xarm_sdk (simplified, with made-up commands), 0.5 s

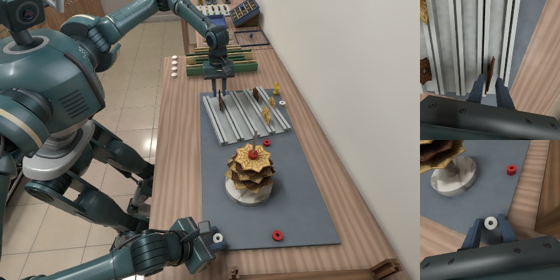R 534 -281 29, 55 47 -69, 65 -76 0, 35. L 483 249 93, 3 -7 -100, -98 -22 -1, 24. Base. Camera 568 -501 635, -12 67 -73, 99 13 -4
right.set_servo_cartesian([534.3, -281.3, 28.9, 179.9, -46.1, 40.5])
right.set_gripper_position(267)
left.set_servo_cartesian([482.9, 249.1, 93.0, -179.2, -4.2, -77.6])
left.set_gripper_position(187)
base.move(0.0, 0.0, 0.0)

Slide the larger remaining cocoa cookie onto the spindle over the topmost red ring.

right.set_gripper_position(154)
left.set_servo_cartesian([483.0, 249.0, 92.8, -179.2, -4.2, -77.8])
left.set_gripper_position(48)
base.move(0.0, 0.1, 0.0)
